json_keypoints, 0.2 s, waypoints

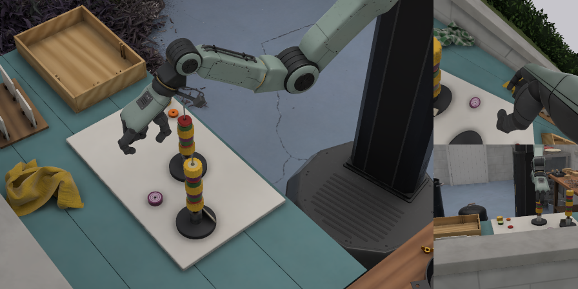R 732 -306 929, 0 -3 -100, 93 -36 1, 36, tips 18 18 137, 20 95 138, 8 53 89, -13 48 79. Camera 1543 618 2275, -51 -43 -74, -64 77 -1
{"arm": {"points": [731.4, -302.5, 1049.1, 705.2, -296.2, 928.8, 758.0, -316.4, 929.5], "thumb": [18.0, 18.1, 136.7], "index": [20.1, 94.6, 138.3], "middle": [7.9, 52.7, 89.2], "ring": [-13.3, 48.1, 79.3]}}

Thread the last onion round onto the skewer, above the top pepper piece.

{"arm": {"points": [748.9, -264.6, 997.0, 717.2, -276.3, 878.5, 770.8, -294.1, 879.4], "thumb": [19.9, 17.8, 136.7], "index": [19.8, 94.1, 137.8], "middle": [7.9, 52.8, 89.4], "ring": [-13.3, 48.0, 79.0]}}
